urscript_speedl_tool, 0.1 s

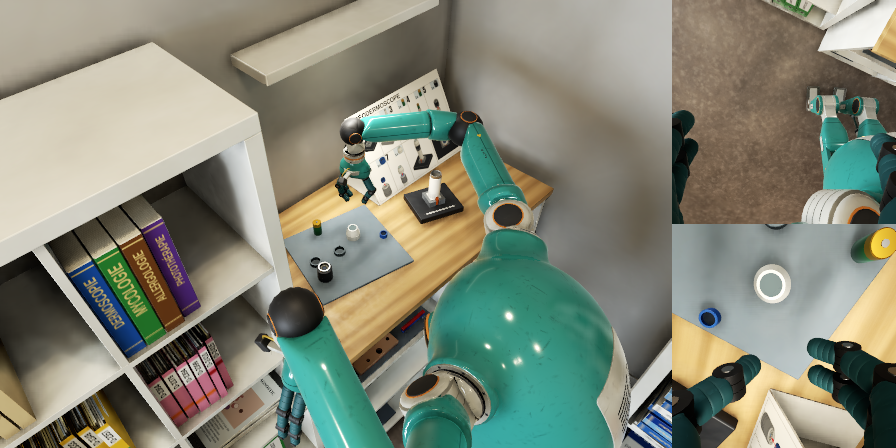R -2 998 1087, 0 100 0, -89 0 45, 34, tips 0 -26 145, 12 25 147, -12 26 147. L -87 775 369, 0 100 1, 48 0 88, 126, tips 0 75 145, 12 -74 147, -12 -74 147. Base. Camera 1120, -4 71 70, 100 6 0

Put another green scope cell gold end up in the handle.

speedl(in_tool([0.164, 0.166, 0.051, 0.00, 0.00, 0.00]), a=5) # right
rq_move(185) # right
set_thumb([0.000, 0.000, 0.000]) # right
set_index([0.000, 0.000, 0.000]) # right
set_middle([0.000, 0.000, 0.000]) # right
speedl(in_tool([0.000, 0.000, 0.000, 0.00, 0.00, 0.00]), a=5) # left
rq_move(0) # left
set_thumb([0.000, 0.000, 0.000]) # left
set_index([0.000, 0.000, 0.000]) # left
set_middle([0.000, 0.000, 0.000]) # left
set_base([0.000, 0.000, 0.00])
